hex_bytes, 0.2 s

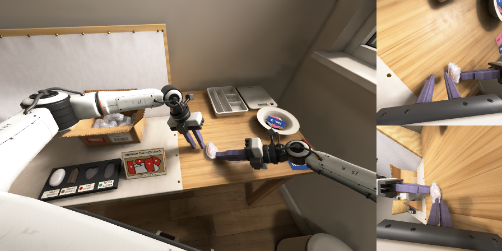R 129 512 293, -81 53 26, 50 85 -17, 4. L 42 509 344, 38 92 -12, 87 -40 -28, 31. Base. Head 15 48. Camera 529, 0 74 67, 100 0 0

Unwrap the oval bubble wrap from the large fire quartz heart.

800800800800800800FFF8058D17218088088099CD800802803800800
